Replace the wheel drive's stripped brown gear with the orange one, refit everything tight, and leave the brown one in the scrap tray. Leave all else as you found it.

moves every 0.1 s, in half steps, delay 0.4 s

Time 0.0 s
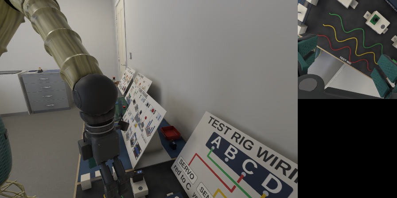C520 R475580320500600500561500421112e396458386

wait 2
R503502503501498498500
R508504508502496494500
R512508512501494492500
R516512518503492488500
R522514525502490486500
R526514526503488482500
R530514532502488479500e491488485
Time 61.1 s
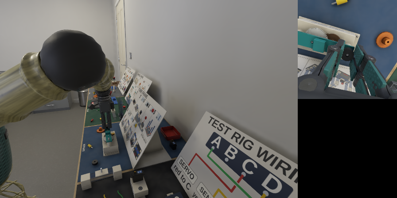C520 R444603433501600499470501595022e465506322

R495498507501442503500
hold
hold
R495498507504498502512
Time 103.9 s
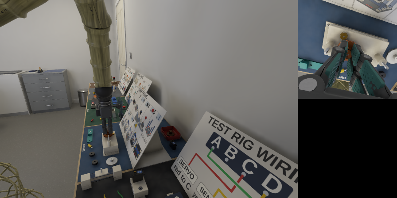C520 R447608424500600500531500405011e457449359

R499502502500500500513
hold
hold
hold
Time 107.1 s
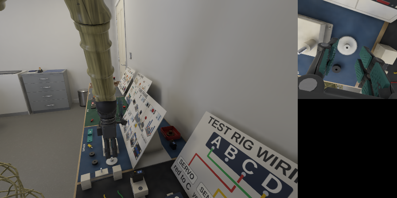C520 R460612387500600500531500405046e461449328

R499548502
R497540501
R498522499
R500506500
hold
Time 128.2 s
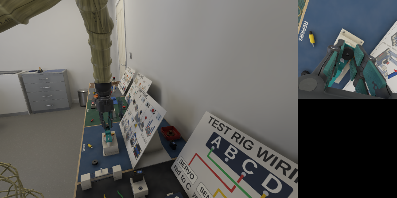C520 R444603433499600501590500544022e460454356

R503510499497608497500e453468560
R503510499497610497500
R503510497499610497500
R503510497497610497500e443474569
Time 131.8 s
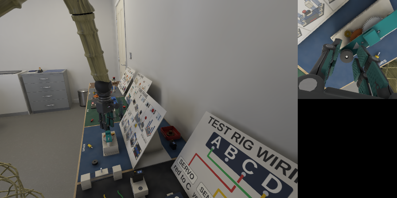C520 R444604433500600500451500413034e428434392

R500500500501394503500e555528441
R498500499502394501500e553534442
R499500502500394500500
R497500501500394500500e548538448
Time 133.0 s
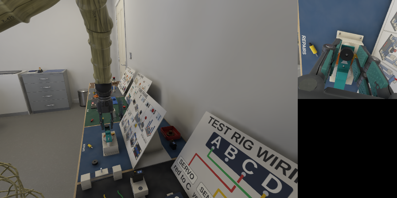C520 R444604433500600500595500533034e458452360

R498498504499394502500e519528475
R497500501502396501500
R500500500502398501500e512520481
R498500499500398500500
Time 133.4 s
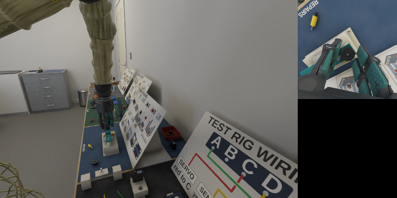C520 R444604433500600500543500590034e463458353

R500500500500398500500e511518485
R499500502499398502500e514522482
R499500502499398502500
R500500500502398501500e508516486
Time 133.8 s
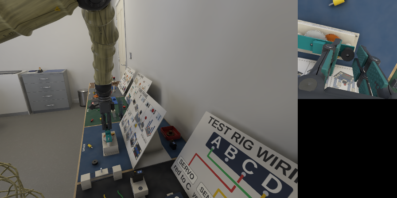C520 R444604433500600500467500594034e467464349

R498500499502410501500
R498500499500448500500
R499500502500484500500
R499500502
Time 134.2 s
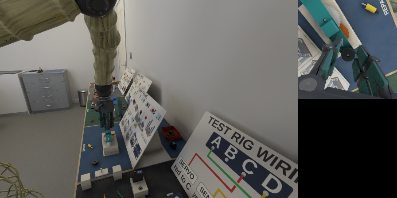C520 R444604433500600500411500545034e469467346

R500498500500500500479
hold
hold
hold
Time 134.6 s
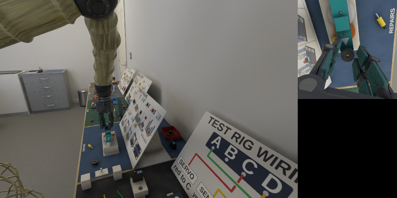C520 R444604433500600500401500514034e469469345

hold
hold
R500500500500514500500e501502498
R500500500500552500500e499498502
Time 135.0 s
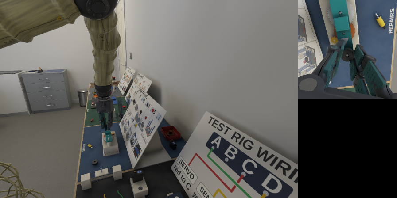C520 R444604433500600500401500514022e469469345

R500500500500586500500
R500500500498598499500e492486514
R500500500498602499500
R500500500499604497500e492486514
R500500500499604497500
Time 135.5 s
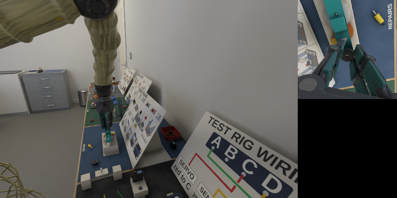C520 R444604433500600500405500530022e469469345

R500500500498602499500
R500500500498602499500e486480522
R500500500498602499500
R501500498498602499500e484476524
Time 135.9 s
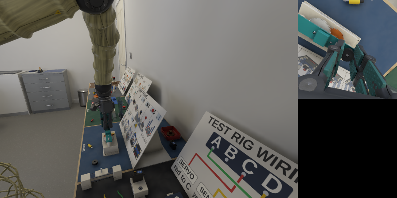C520 R444604433500600500451500587022e468465347

R501500498498604499500e481474525
R501500498496606498500e482478527
R501500498496608498500
R501500498498608499500e475470535
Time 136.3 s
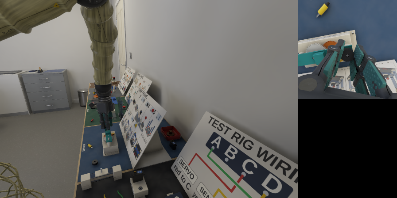C520 R444604433500600501525499597022e465461351

R501500498498608499500
R501500498498608499500e469468539
R501500498496608498500
R501502498496608500500
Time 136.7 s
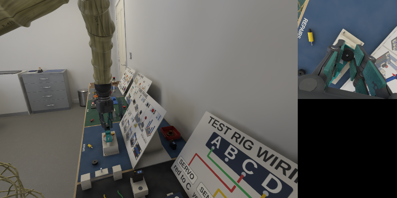C520 R444604433500600501587500550022e461455356

R502502496498608499500e458464549
R502502496498608499500
R502502496496608498500
R502502496496608498500e447470560
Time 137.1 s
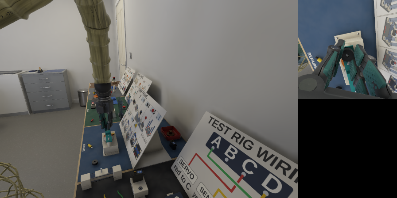C520 R444604433500600501598500482022e454448364

R502502496496608498500
R502502494496608498500
R502502494496608498500e446480557
R502502494496608498500
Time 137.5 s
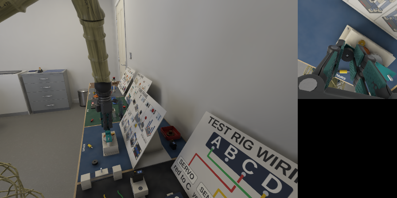C520 R444604433500600501547501412022e444440375

R502502494496608498500
R504502495496608498500e452492547
R504502495496608498500
R504502495496608500500
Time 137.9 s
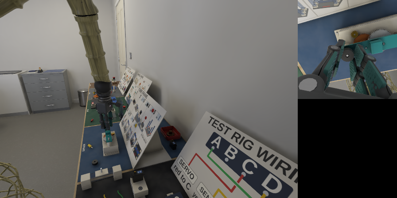C520 R444604433499600502468501405022e434436386

R504502495496606500500e458498543
R504500495496606498500e457498541
R504500495496576498500
R504500495496534498500
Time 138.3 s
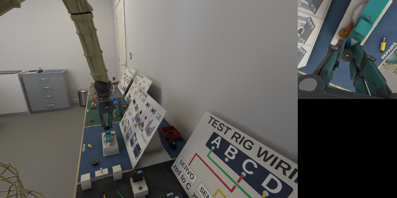C520 R444604433500600502410501457022e424433395

hold
hold
R504500495496498498512
hold
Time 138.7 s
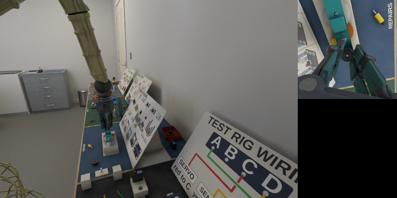C520 R444604433500600502403499526022e418433401

hold
hold
R497500501500486500500
R498500499500446500500
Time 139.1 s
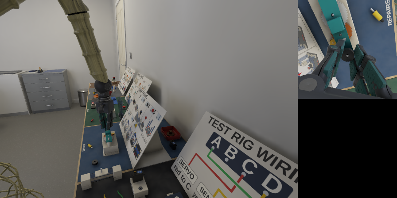C520 R444604433500600501405500530026e417433402

R500500500499410502500e535502469
R500500500499396502500
R500500500502394501500
R497500501502392501500
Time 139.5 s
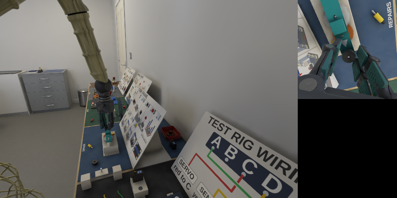C520 R444604433500600500403500526034e416433403

R499500502499392502500e546508457
R500500500499394502500
R500500500501394503500
R498500499501394503500e552518448
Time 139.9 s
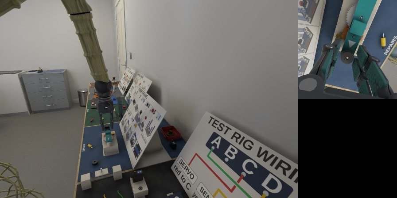C520 R444604433500600500411500455034e424433396

R499500502502394501500e556522443
R499500502500394500500
R500500500500394500500e554530443
R499500502499392502500
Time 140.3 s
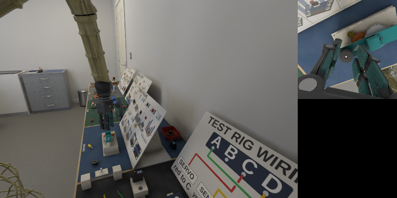C520 R444604433500600500471500404034e433436387

R500498500501392503500
R498500499501394503500e546536448
R497500501502394501500
R499500502500392500500e537536457
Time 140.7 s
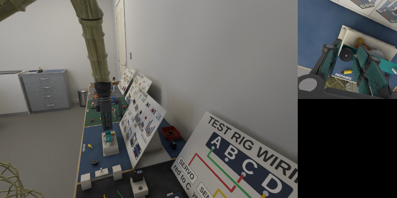C520 R444604433500600500549500413034e445441375

R499498502500392500500
R499500502501394503500e531534463
R497500501501392503500e527534466
R500500500500392500500
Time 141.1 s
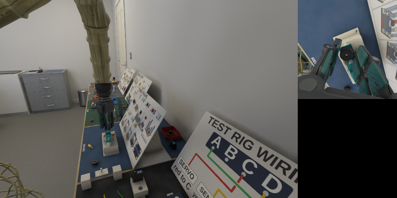C520 R444604433500600500597500475034e455449364

R500500500500394500500e520528474
R497498501502396501500
R498500499502396501500e516526476
R500500500500398500500
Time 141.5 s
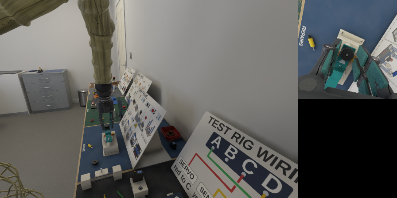C520 R444604433500600500585500552034e462456355

R500500500499398502500e514524482
R498500504499398502500
R500500500502398501500e511522483
R500500500502398501500
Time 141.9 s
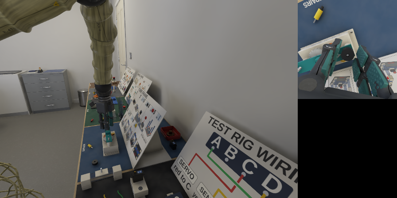C520 R444604433500600500523500597034e465461350

R498498499500398500500e511520485
R499500502500398500500
R499500502499398502500e509518489
R500500500499428502500
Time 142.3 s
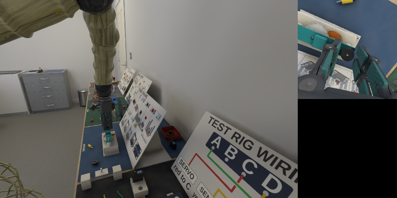C520 R444604433500600500449500586034e468466347

R500500500500470500500
hold
R497500501500500500479
hold
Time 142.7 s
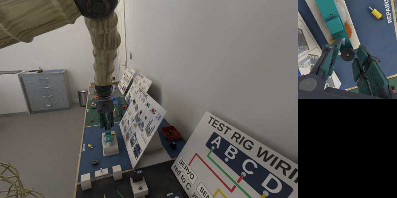C520 R444604433500600500404500527034e470470344

hold
hold
R500498500500502500500
R500498500500530500500
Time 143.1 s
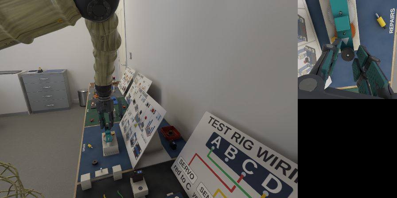C520 R444604433500600500401500514031e470470344

R500498500501572498500e496490505
R500498500501596498500
R500498500501602498500e492484510
R500498500499602497500
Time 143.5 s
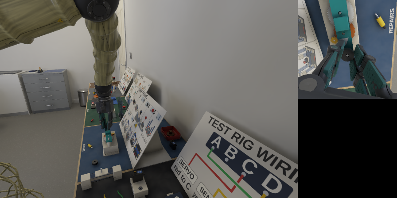C520 R444604433500600500401500514022e470470344

R500498500499602497500e489480515
R500498500499602497500
R500498500498602499500e488478519
R500498500498602499500e488480519
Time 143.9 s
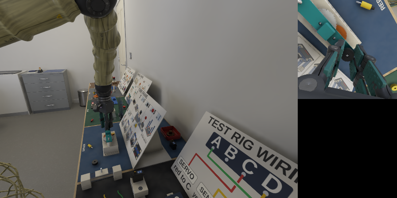C520 R444604433500600500428500570022e469468346

R500498500498602499500
R500498500498604499500e484476524
R501498498496606498500e484476524
R501498498496608498500
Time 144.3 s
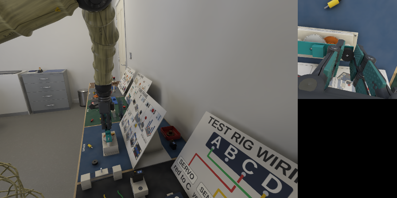C520 R444604433499600501487499599022e467463349

R501500498496608498500e476470531
R501500498496608498500
R501500498496606498500e475472535
R501500498496608498500
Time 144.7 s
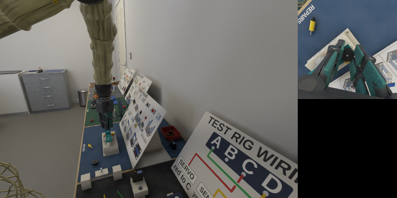C520 R444604433499600501568500574022e464459353

R501500498498610499500e465466542
R501500498498608499500
R502500496496608498500e457464551
R502500496496606498500
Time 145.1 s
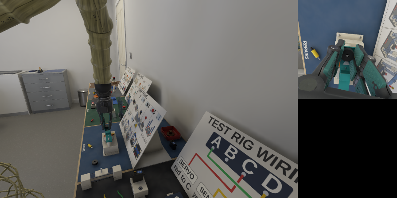C520 R444604433500600501600500503022e458452359

R502500496496608498500e450466557
R502500496496608498500
R502500496496608498500e442470560
R502500496496608498500
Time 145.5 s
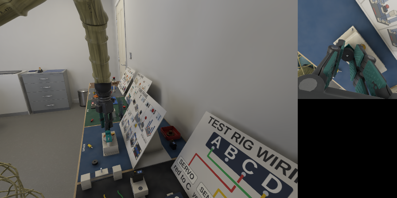C520 R444604433499600501571501430022e451445369

R502500494496608498500e446478557
R502500494494608498500
R504500495494608498500e448486552
R504500495496608498500
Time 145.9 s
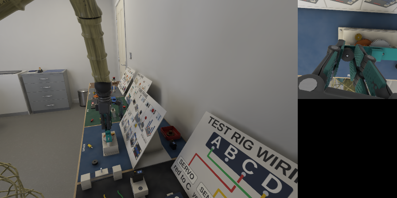C520 R444604433499600501499501400022e440438380

R504500495496608498500
R504500495496608498500e454494543
R504500495496608498500
R504500495496594498500
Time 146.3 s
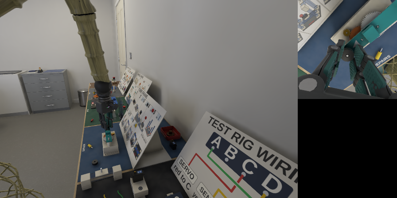C520 R444604433499600501427500432022e430434391

R504500495496554498500
hold
hold
R504500495498500499512
